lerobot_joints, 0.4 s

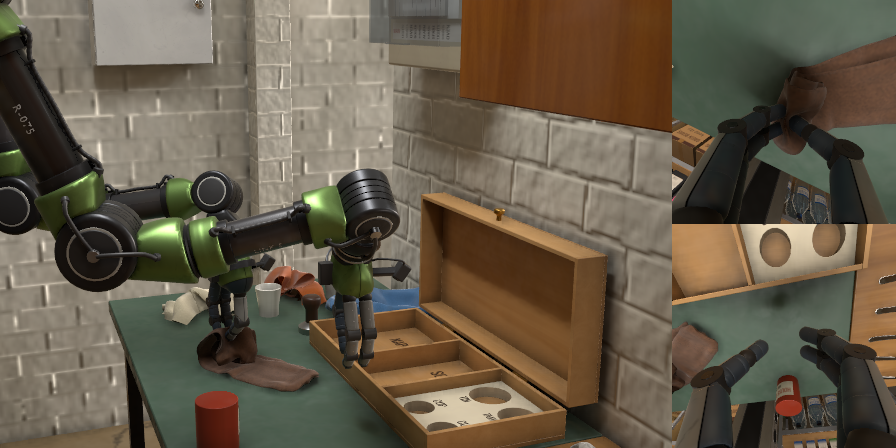R joints 17 17 87 41 -109 90, 552 -296 127, 0 0 -100, -9 -100 0, 34, tips 0 -26 145, 12 25 147, -12 25 147. L joints -27 4 96 20 -82 132, 449 23 65, -6 23 -97, 25 -94 -23, 3, tips 0 14 145, 12 -6 148, -12 -6 148. Torso joints 711. Base. Camera 109 -1396 586, 35 91 -23, 93 -36 0
{"right_j1.pos": 17.3, "right_j2.pos": 16.9, "right_j3.pos": 87.2, "right_j4.pos": 41.4, "right_j5.pos": -108.7, "right_j6.pos": 89.9, "right_grip.pos": 27, "right_thumb_x.pos": 0.0, "right_thumb_y.pos": -26.2, "right_thumb_z.pos": 145.3, "right_index_x.pos": 11.5, "right_index_y.pos": 25.0, "right_index_z.pos": 147.0, "right_middle_x.pos": -11.5, "right_middle_y.pos": 25.1, "right_middle_z.pos": 147.0, "left_j1.pos": -26.5, "left_j2.pos": 3.6, "left_j3.pos": 95.7, "left_j4.pos": 19.7, "left_j5.pos": -81.5, "left_j6.pos": 131.8, "left_grip.pos": 2, "left_thumb_x.pos": 0.0, "left_thumb_y.pos": 13.7, "left_thumb_z.pos": 144.8, "left_index_x.pos": 11.5, "left_index_y.pos": -6.0, "left_index_z.pos": 147.7, "left_middle_x.pos": -11.5, "left_middle_y.pos": -6.4, "left_middle_z.pos": 147.9, "t1.pos": 711.0, "forward.pos": 0.0, "left.pos": 0.0, "turn_left.pos": 0.0}

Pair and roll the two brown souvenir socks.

{"right_j1.pos": 17.3, "right_j2.pos": 16.9, "right_j3.pos": 87.1, "right_j4.pos": 41.4, "right_j5.pos": -108.6, "right_j6.pos": 89.9, "right_grip.pos": 27, "right_thumb_x.pos": 0.0, "right_thumb_y.pos": -26.1, "right_thumb_z.pos": 145.3, "right_index_x.pos": 11.5, "right_index_y.pos": 25.0, "right_index_z.pos": 147.1, "right_middle_x.pos": -11.5, "right_middle_y.pos": 25.0, "right_middle_z.pos": 147.0, "left_j1.pos": -29.6, "left_j2.pos": 8.0, "left_j3.pos": 90.3, "left_j4.pos": 14.1, "left_j5.pos": -83.0, "left_j6.pos": 138.2, "left_grip.pos": 0, "left_thumb_x.pos": 0.0, "left_thumb_y.pos": -11.1, "left_thumb_z.pos": 132.5, "left_index_x.pos": 11.5, "left_index_y.pos": 15.3, "left_index_z.pos": 136.5, "left_middle_x.pos": -11.5, "left_middle_y.pos": 15.2, "left_middle_z.pos": 136.5, "t1.pos": 711.0, "forward.pos": 0.0, "left.pos": 0.0, "turn_left.pos": 0.0}
